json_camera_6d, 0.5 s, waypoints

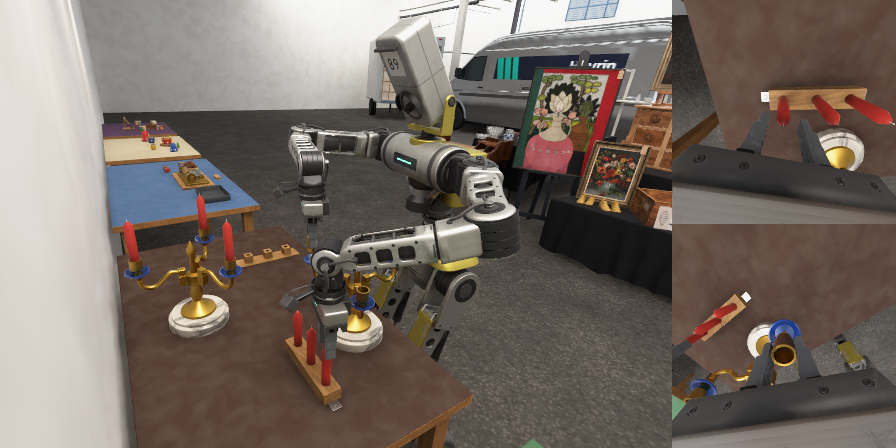R -64 45 960, -1 93 37, -15 -37 92, 28. L -19 253 754, -4 92 39, -30 -38 88, 40. Base. Camera 1418, 4 -92 -38
{"right": {"position": [-0.064, 0.045, 0.960], "rotation": [-0.989, 0.045, -0.139, -0.146, -0.369, 0.918], "gripper": 0.028}, "left": {"position": [-0.019, 0.253, 0.754], "rotation": [-0.955, 0.084, -0.286, -0.296, -0.381, 0.876], "gripper": 0.040}, "base": [0.000, 0.000, 0.000]}

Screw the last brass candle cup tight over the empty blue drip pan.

{"right": {"position": [-0.064, 0.044, 0.960], "rotation": [-0.989, 0.045, -0.138, -0.145, -0.369, 0.918], "gripper": 0.020}, "left": {"position": [-0.020, 0.304, 0.775], "rotation": [-0.954, 0.077, -0.289, -0.296, -0.378, 0.877], "gripper": 0.040}, "base": [0.000, 0.000, 0.000]}
